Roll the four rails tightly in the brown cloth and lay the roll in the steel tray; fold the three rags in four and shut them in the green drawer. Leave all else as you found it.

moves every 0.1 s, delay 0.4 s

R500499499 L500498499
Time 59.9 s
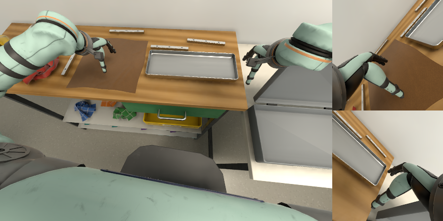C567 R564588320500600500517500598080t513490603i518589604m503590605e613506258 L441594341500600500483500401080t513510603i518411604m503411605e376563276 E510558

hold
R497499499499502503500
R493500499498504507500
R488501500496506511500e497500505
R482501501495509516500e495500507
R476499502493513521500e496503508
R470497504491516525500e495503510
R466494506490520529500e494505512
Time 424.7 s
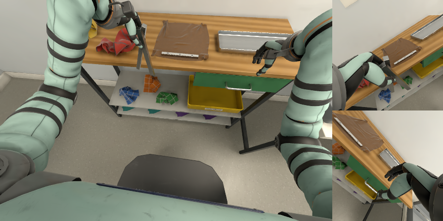C564 R573582325500600500515500599039t512514604i518566605m503566605e591597264 L478567339531595496487500401011t512477604i512444605m505462552e415580300 E508555

hold
hold
B501500500
B503500500
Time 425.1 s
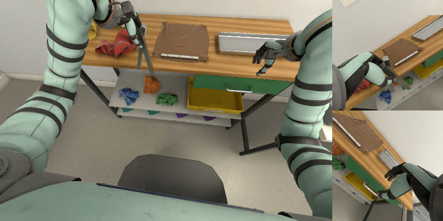C564 R573582325500600500515500599039t512514604i518566605m503566605e591597264 L478567339531595496487501401011t512477604i512444605m505462552e415580300 E508555

B505501500
B506501500
B507500500
B508500500
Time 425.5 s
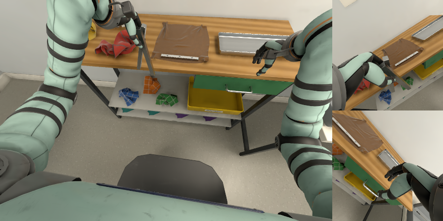C564 R573582325500600500515500599039t512514604i518566605m503566605e591597264 L478567339531595496487501401011t512477604i512444605m505462552e415580300 E508555

Lt504469486 B509501500
B510501500
B510501500
B510501500
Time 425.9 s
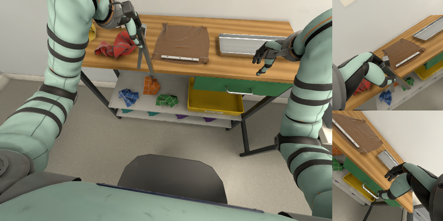C564 R573582325500600500515500599039t512514604i518566605m503566605e591597264 L478567339531595496487500401011t512477604i512444605m505462552e415580300 E508555

B510501500
B509500500
B508500500
B508501500
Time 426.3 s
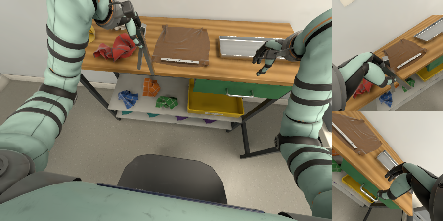C564 R573582325500600500515500599039t512514604i518566605m503566605e590597264 L478567339531595496487500401011t512477604i512444605m505462552e415580300 E508555

B507501500
B505500500
B503500500
hold
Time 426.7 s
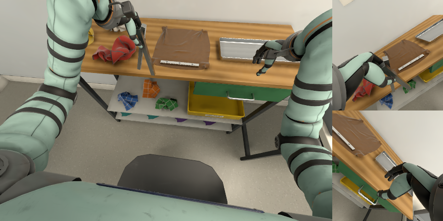C564 R573582325500600500515500599039t512514604i518566605m503566605e590597264 L478567339531595496487500401011t512477604i512444605m505462552e415580300 E508555

B501500500
B502500500
B503500500
B504500500
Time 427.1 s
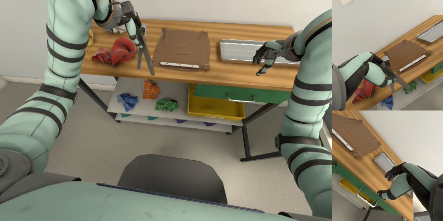C564 R573582325500600500515500599039t512514604i518566605m503566605e591597263 L478567339531595496487500401011t512477604i512444605m505462552e415580299 E508555

B506501500
B507501500
B508501500
B509500500
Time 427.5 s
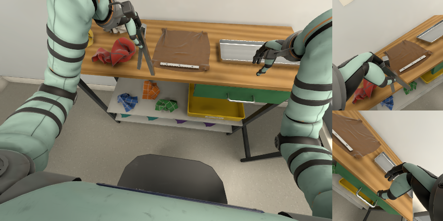C564 R573582325500600500515500599039t512514604i518566605m503566605e590597264 L478567339531595496487501401011t512477604i512444605m505462552e415580300 E508555

B509500500
B510501500
B510501499
B510501500
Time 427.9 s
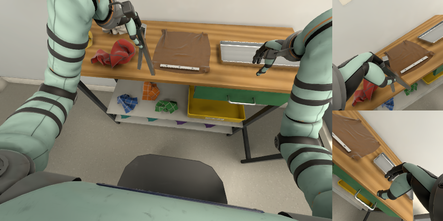C564 R573582325500600500515500599039t512514604i518566605m503566605e591597265 L478567339531595496487501401011t512477604i512444605m505462552e415580300 E508555

B510501500
B509501500
B508500500
B507500500
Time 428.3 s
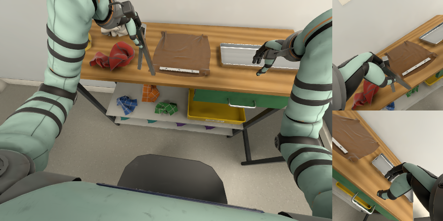C564 R573582325500600500515500599039t512514604i518566605m503566605e590597265 L478567339531595496487500401011t512477604i512444605m505462552e415580300 E508555

B506501500
B505501500
hold
B501500500
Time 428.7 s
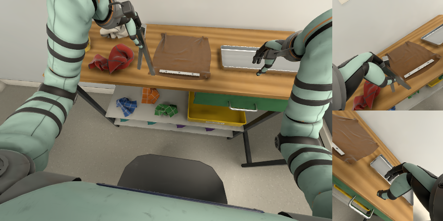C564 R573582325500600500515500599039t512514604i518566605m503566605e591597264 L478567339531595496487500401011t512477604i512444605m505462552e415580299 E508555

B501500500
Lt505469486 B502500500
B503500500
B505500500
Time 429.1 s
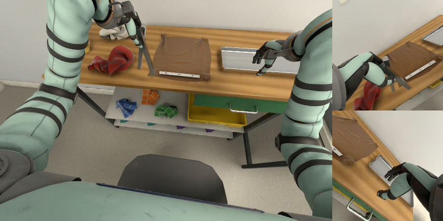C564 R573582325500600500515500599039t512514604i518566605m503566605e591597263 L478567339531595496487500401011t512477604i512444605m505462552e415580299 E508555

Lt504469486 B506500500
B507501500
B508501500
Lt503469486 B509501500
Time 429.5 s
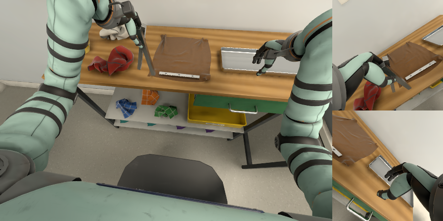C564 R573582325500600500515500599039t512514604i518566605m503566605e590597264 L478567339531595497487501401011t513477604i512444605m505462552e415580300 E508555

B510500500
B510500500
B510501500
B510501500
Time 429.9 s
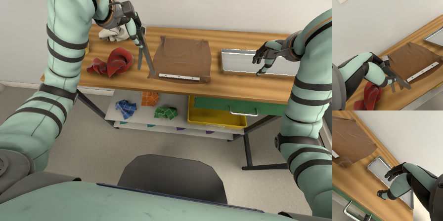C564 R573582325500600500515500599039t512514604i518566605m503566605e590597264 L478567339531595496487500401011t513477604i512444605m505462552e415580300 E508555

B509501500
B509501500
B508501500
B507500500
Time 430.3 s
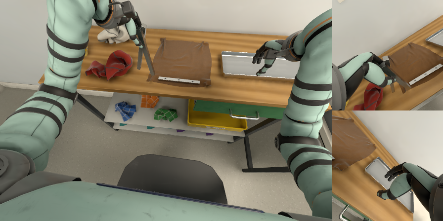C564 R573582325500600500515500599039t512514604i518566605m503566605e590597264 L478567339531595496487500401011t512477604i512444605m505462552e415580300 E508555

B505500500
B504500500
hold
hold
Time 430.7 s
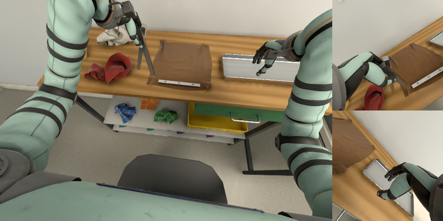C564 R573582325500600500515500599039t512514604i518566605m503566605e591597264 L478567339531595496487500401011t512477604i512444605m505462552e415580300 E508555

B501500500
B503500500
B504501500
B505501500
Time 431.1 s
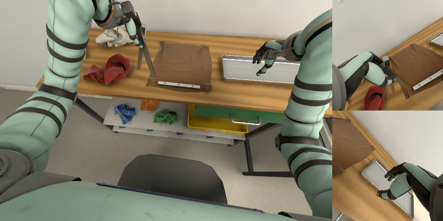C564 R573582325500600500515500599039t512514604i518566605m503566605e591597264 L478567339531595496487500401011t512477604i512444605m505462552e415580299 E508555

B507500500
B508500500
B508501500
B509501500
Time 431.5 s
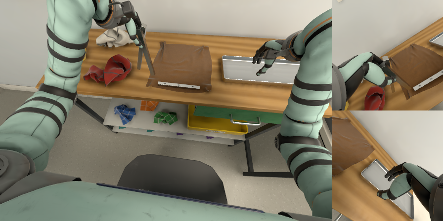C564 R573582325500600500515500599039t512514604i518566605m503566605e590597265 L478567339531595496487500401011t512477604i512444605m505462552e415580300 E508555

B510501500
B510501500
L500497499 B510501500
B510500500
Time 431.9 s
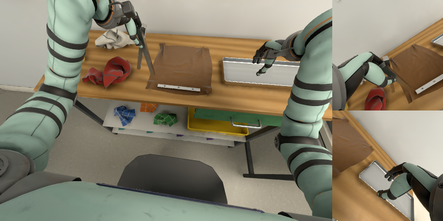C564 R573582325500600500515500599039t512514604i518566605m503566605e590597264 L478567339531595496487500401011t512477604i512444605m505462552e415580300 E508555

B510500500
B509501500
B507501500
B506500500
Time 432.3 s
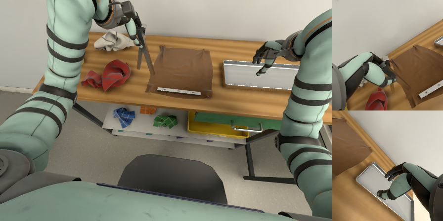C564 R573582325500600500515500599039t512514604i518566605m503566605e591597264 L478567339531595496487500401011t512477604i512444605m505462552e415580300 E508555

B505500500
B504501500
hold
hold
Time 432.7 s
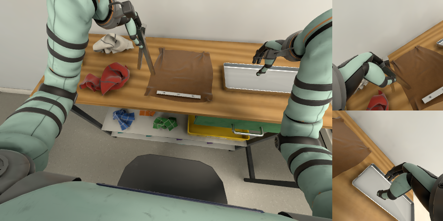C564 R573582325500600500515500599039t512514604i518566605m503566605e591597264 L478567339531595496487500401011t512477604i512444605m505462552e415580300 E508555

B503500500
Li506530485 B506500500
B506500500
B505500500
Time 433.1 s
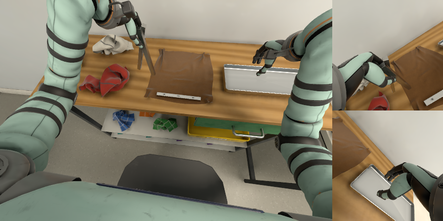C564 R573582325500600500515500599039t512514604i518566605m503566605e590597264 L478567339531595496487500401011t512477604i512444605m505462552e415580299 E508555

hold
hold
hold
hold
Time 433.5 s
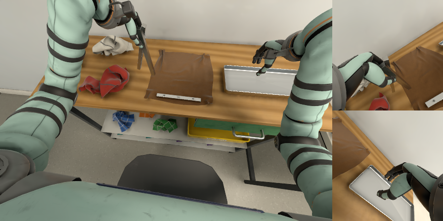C564 R573582325500600500515500599039t512514604i518566605m503566605e590597264 L478567339531595496487500401011t512477604i512444605m505462552e415580300 E508555

hold
hold
hold
hold
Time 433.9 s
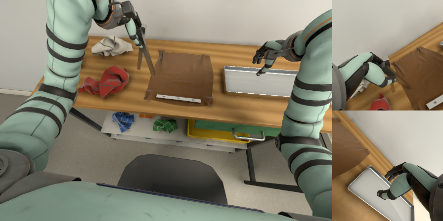C564 R573582325500600500515500599039t512514604i518566605m503566605e591597264 L478566339531595497487501401011t512477604i512444605m505462552e415580300 E508555

hold
L500498498
hold
hold
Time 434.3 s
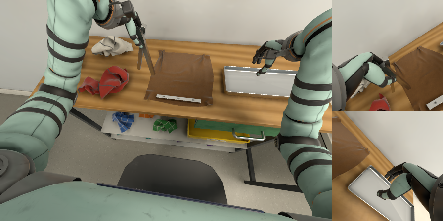C564 R573582325500600500515500599039t512514604i518566605m503566605e590597264 L478567339531595496487500401011t512477604i512444605m505462552e415580299 E508555

hold
hold
hold
hold
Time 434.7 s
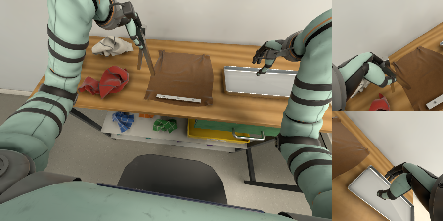C564 R573582325500600500515500599039t512514604i518566605m503566605e590597264 L478567339531595496487500401011t512477604i512444605m505462552e415581300 E508555

hold
hold
hold
hold
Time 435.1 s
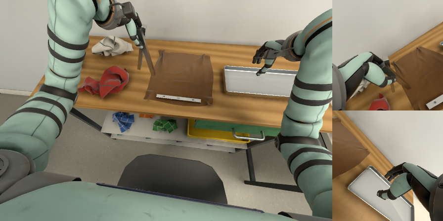C564 R573582325500600500515500599039t512514604i518566605m503566605e590597264 L478567339531595496487500401011t512477604i512444605m505462552e415581300 E508555

hold
hold
hold
hold
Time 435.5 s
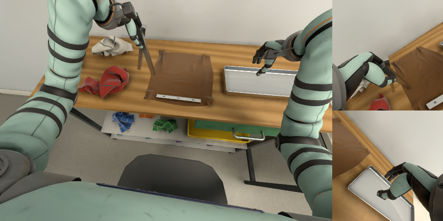C564 R573582325500600500515500599039t512514604i518566605m503566605e590597264 L478567339531595496487500401011t512477604i512444605m505462552e415581300 E508555

hold
hold
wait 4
Lt503469486
hold
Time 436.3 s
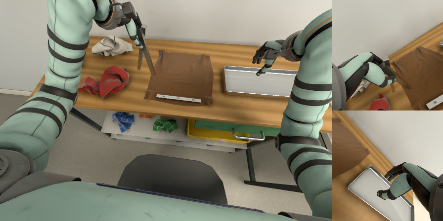C564 R573582325500600500515500599039t512514604i518566605m503566605e590597264 L478567339531595496487500401011t512477604i512444605m505462552e415581300 E508555

hold
hold
hold
hold
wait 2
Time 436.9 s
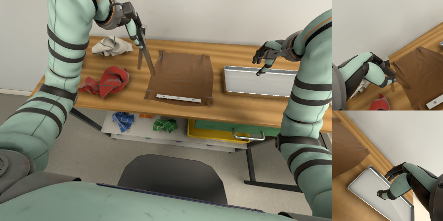C564 R573582325500600500515500599039t512514604i518566605m503566605e590597264 L478567339531595496487500401011t512477604i512444605m505462552e415581300 E508555

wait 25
Li506530486
hold
Lt505469487
hold
Lt504469486
hold
hold
hold
hold
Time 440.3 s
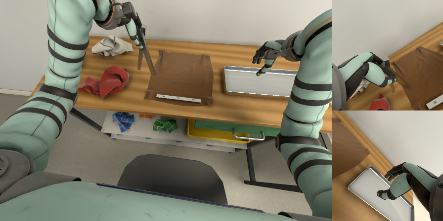C564 R573582325500600500515500599039t512514604i518566605m503566605e590597264 L478567339531595496487500401011t513477604i512444605m505462552e415581300 E508555

hold
hold
hold
hold
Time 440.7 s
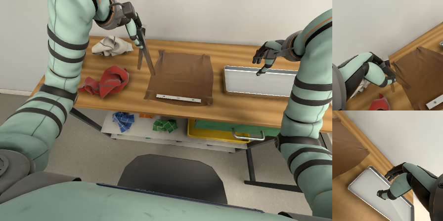C564 R573582325500600500515500599039t512514604i518566605m503566605e590597264 L478567339531595496487500401011t512477604i512444605m505462552e415581300 E508555

hold
hold
hold
hold
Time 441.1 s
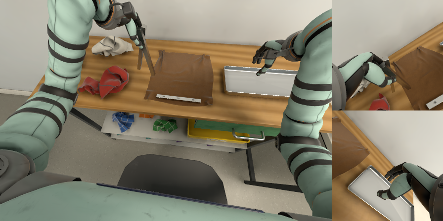C564 R573582325500600500515500599039t512514604i518566605m503566605e590597264 L478567339531595496487500401011t512477604i512444605m505462552e415581300 E508555

Re501499500
Re517491497
Re534480493
Re541471490
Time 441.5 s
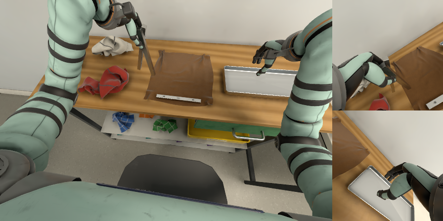C564 R573582325500600500515500599039t512514604i518566605m503566605e590597264 L478567339531595496487500401011t512477604i512444605m505462552e415581300 E508555

Re541465489
Re538460489
Re534457490
Re528454491
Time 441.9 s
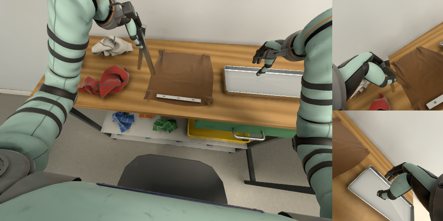C564 R573582325501600500515500599039t512514604i518566605m503566605e604588261 L478567339531595496487500401011t512477604i512444605m505462552e415581299 E508555

Re523453491
Re517455492
Re509472496
hold
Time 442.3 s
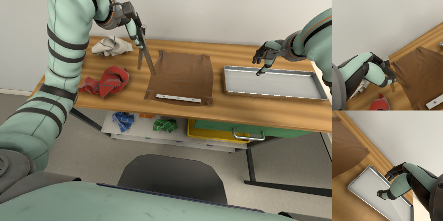C564 R573582325501600500515500599039t512514604i518566605m503566605e616574257 L478567339531595496487500401011t512477604i512444605m505462552e415580300 E508555

hold
hold
hold
L499502503500498500500
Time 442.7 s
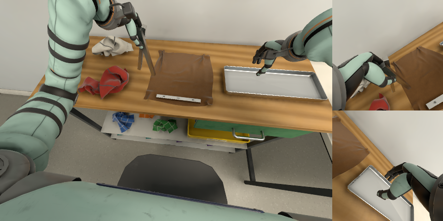C564 R573582325501600500515500599039t512514604i518566605m503566605e623557254 L478567339531595496487500401011t512477604i512444605m505462552e415581300 E508555

L499508509500496500500
L499510511500495500500
L499509511500494500500
L499509511500494500500e511511496
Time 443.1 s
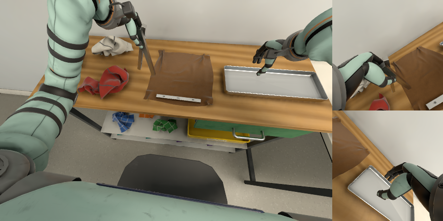C564 R573581325500600500515500599039t512514604i518566605m503566605e623556254 L478567339531595497487501401011t512477604i512444605m505462552e415580300 E508555

L499509510501495500500
L499509510501495500500
L499509510500495500500
L499507506
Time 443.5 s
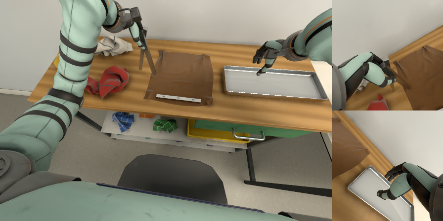C564 R573582325500600500515500599039t512514604i518566605m503566605e624557254 L478573345531595498496500400011t512477604i512444605m505462552e418585298 E508555

L499505501
L500503498
L501502497
L506500497500499502500
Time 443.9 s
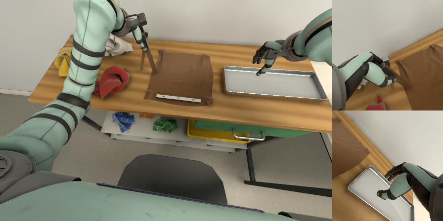C564 R573582325500600500515500599039t512514604i518566605m503566605e623557254 L478578350531595500502500400011t512477604i512444605m505462552e422589296 E508555

L513498497500499503500
L516497497500500503500
L516497497500500503500
L516497497500500503500e516497506
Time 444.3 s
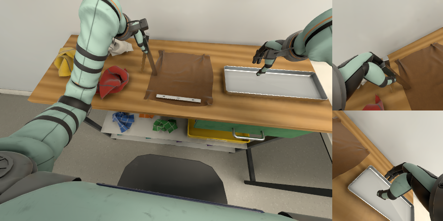C564 R573582325500600500515500599039t512514604i518566605m503566605e624557254 L479581350531595501503500400011t512477604i512444605m505462552e422591295 E508555

L516497496500500503500
L516498496500500503500
L515500497500500504500
L516501496500501504500
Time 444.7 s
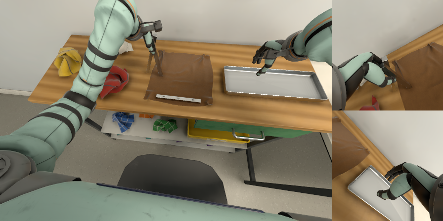C564 R573582325500600500515500599039t512514604i518566605m503566605e623557254 L486581349526597501503500400011t512477604i512444605m505462552e426589297 E508555

L516503496500500504500
L516505497500500505500
L516507498500500505500
L515510498500500504500
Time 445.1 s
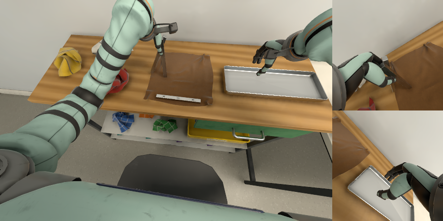C564 R573582325500600500515500599039t512514604i518566605m503566605e623557254 L494582348520598501503500400011t512477604i512444605m505462552e434587300 E508555

L513514498500500504500t503470487
L512515498500500504500
L511515497499500503500
L510515497499500503500
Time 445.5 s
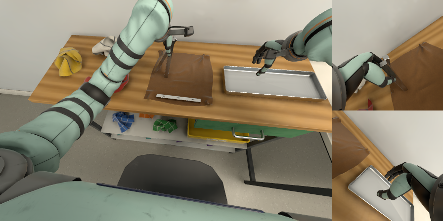C564 R573582326500600500515500599039t512514604i518566605m503566605e623557255 L500583348514599501503501400011t512476604i512443605m505462552e439585302 E508555

L510516497500500504500
L508514498500500503500
L507511498500500502500
L507511497500500502500i506531485
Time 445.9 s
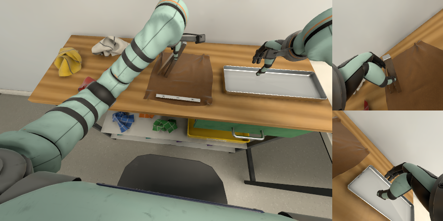C564 R572582326500600500515500599039t512514604i518566605m503566605e623557255 L506587347508600500503500400011t514477604i512443605m505462552e444585302 E508555

L506511497500500502500
L506511498500500502500
L506511498
L504510498
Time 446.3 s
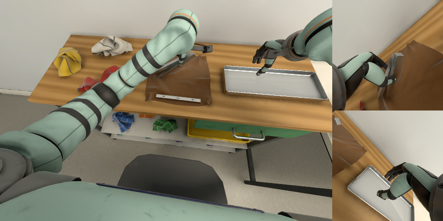C564 R572582325500600500515500599039t512514604i518566605m503566605e623557254 L511595346502600500503500400011t513477604i512444605m505462552e448586300 E508555

L502510498500500500500
L501510499
L501510499
L501509499
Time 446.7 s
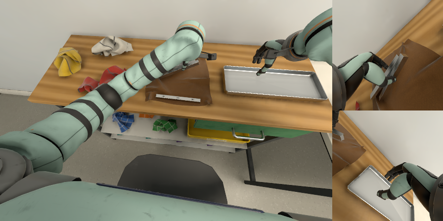C564 R572582325500600500515500599039t512514604i518566605m503566605e623557254 L514600345500600500503500400011t513477604i513444605m505462552e450587300 E508555

L501509499
L500508499
L499506498
L498504498
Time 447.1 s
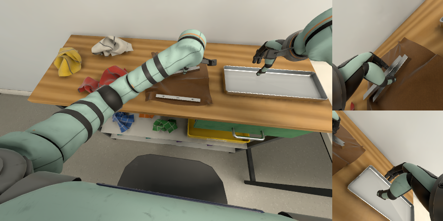C564 R572582325500600500515500599039t512514604i518566605m503566605e623557254 L515605345499600500503500400011t513477604i513444605m505462552e450588299 E508555

L499504499
L499504499
L499503499t502470486
L499501499
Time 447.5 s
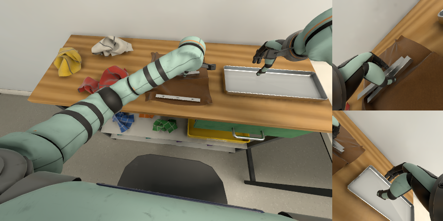C564 R572582325500600500515500599039t512514604i518566605m503566605e623557254 L516609345499600500503500400011t513477604i513444605m505462552e449589298 E508555

hold
Lt502470487
hold
hold
